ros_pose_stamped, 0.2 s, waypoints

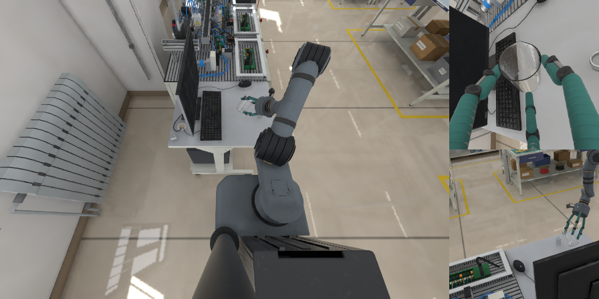R 657 28 162, 63 46 -62, 48 -86 -16, 82. Camera 1 169 887, 43 0 -90, 0 -100 0
pose: {position: {x: 0.6571, y: 0.0280, z: 0.1621}, orientation: {x: -0.881, y: -0.191, z: -0.395, w: 0.177}}
gripper: {position: 0.0816}

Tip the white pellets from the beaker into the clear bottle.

pose: {position: {x: 0.6650, y: 0.0149, z: 0.1641}, orientation: {x: -0.896, y: -0.084, z: -0.389, w: 0.198}}
gripper: {position: 0.0740}
